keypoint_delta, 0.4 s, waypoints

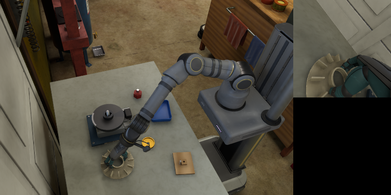R -76 994 497, 0 100 0, -86 0 -51, 49, tips 13 10 105, 18 71 106, 4 72 105. Base. Camera 1011, 3 76 65, 100 -4 0

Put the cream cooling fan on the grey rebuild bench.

R498468506489500492512500507t500502500i500497500m500499500 B500500500
